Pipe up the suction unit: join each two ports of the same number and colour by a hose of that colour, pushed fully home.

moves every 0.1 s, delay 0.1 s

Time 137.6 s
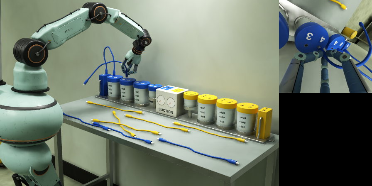C515 R482622811462583541441444558008t500484644i510503646m490502646e445534734

hold
R500502502
R499503503
R499503503
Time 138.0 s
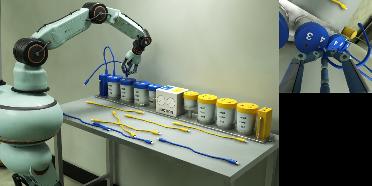C515 R482622811462583541441444558008t500484643i510503646m490502646e445534735

hold
hold
hold
hold
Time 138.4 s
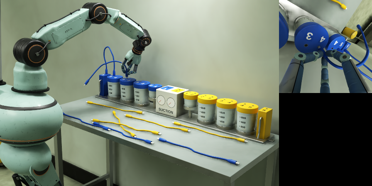C515 R482622811462583540441445559008t500484643i510503646m490503646e445534735

hold
hold
hold
hold
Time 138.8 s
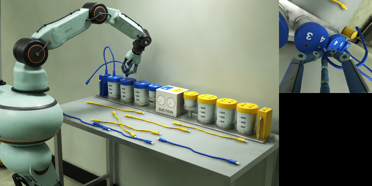C515 R482622811462583540441445559008t500484643i510503646m490503646e445534735

hold
hold
hold
R500504501
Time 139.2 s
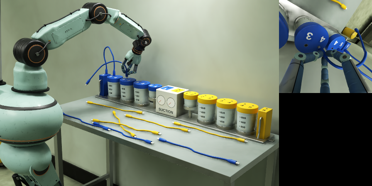C515 R482622811462583540441445559008t500484643i510503646m490503646e445534735

R500506500501500501500
R501506499502500503500
R503506498502500506500
R503506499502500507500
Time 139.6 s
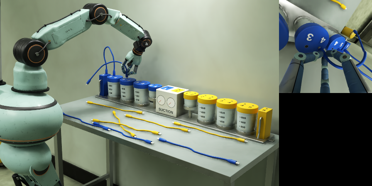C515 R483623810459581542443441557008t500485643i510503646m490503646e447536734

R502505499502500506500
R502503500501500504500
hold
R500502500
